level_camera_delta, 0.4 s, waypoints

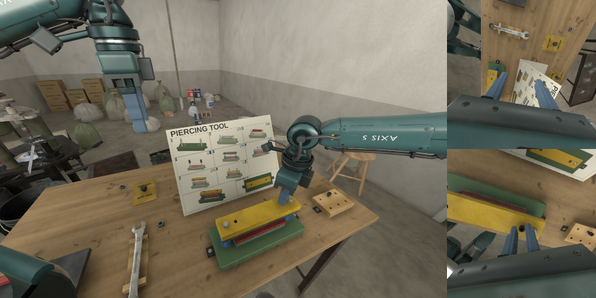R 174 346 290, 0 100 0, 62 0 79, 17. L -173 114 299, 0 100 0, -37 0 93, 58. Base. Camera 474, 0 53 85, 100 0 0

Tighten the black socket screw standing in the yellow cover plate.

R500500500500387500500 L500500500500500499500 B501500499
